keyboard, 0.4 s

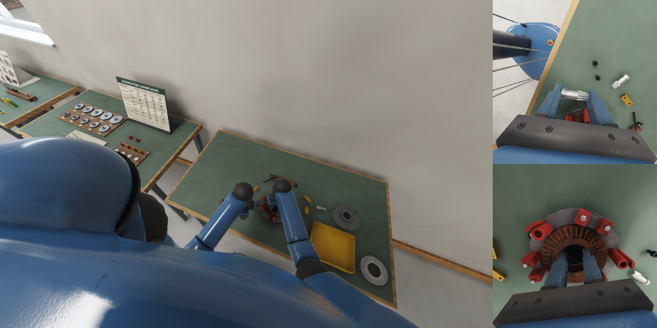R 151 849 320, 0 100 0, -99 0 -15, 30. L -12 787 268, 0 100 0, 9 0 100, 48. Base. Camera 1759, 0 82 58, 100 0 0

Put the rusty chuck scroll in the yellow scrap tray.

R> d1 r38 z8 L> x10
